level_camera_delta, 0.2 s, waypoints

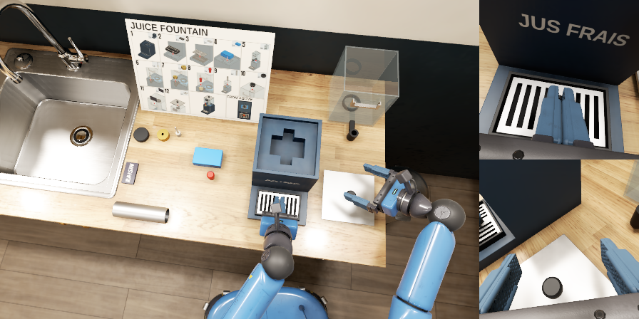R 313 890 226, -64 58 50, 61 0 79, 94. L 93 938 179, 10 65 76, 99 0 -13, 5. Base. Camera 992, -2 95 32, 100 2 0

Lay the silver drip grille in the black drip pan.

R500500500 L500501500499500500517 B500500500
